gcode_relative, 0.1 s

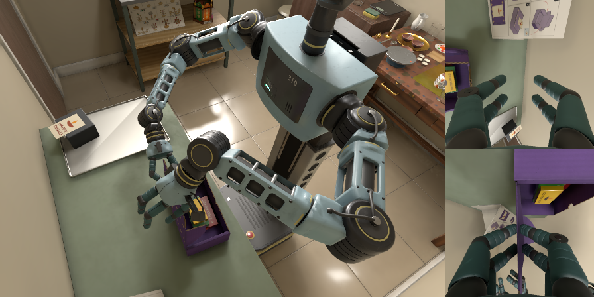R 502 2 953, 13 88 -45, -99 14 -2, 0, tips 19 -9 128, 19 6 127, -19 10 128, -19 -8 128. L 577 166 1123, 58 -2 -81, 81 4 58, 42, tips 19 29 131, 19 -29 131, -19 -29 131, -19 29 131. Base. Camera 596 433 1723, -33 -49 -81, -87 48 7

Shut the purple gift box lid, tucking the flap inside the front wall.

T2 G91 G1 X-1.9 Y-16.3 Z-2.8 A0.3 B-0.6 C-1.4 S42.0
